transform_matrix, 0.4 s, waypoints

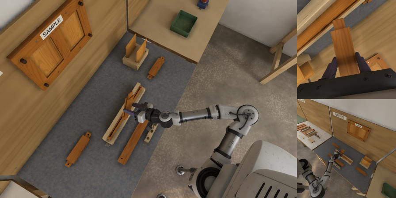R 741 -83 213, 90 19 -40, -3 93 36, 50. Base. Camera 527 160 1143, 16 -35 -92, -79 -61 9
matrix: -0.443 -0.033 0.896 0.741 0.313 0.931 0.189 -0.083 -0.840 0.364 -0.402 0.213; gripper: 0.050
base: 0.000 0.000 0.000

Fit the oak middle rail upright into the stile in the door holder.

matrix: -0.336 -0.164 0.927 0.743 0.064 0.978 0.197 -0.104 -0.940 0.126 -0.318 0.206; gripper: 0.040
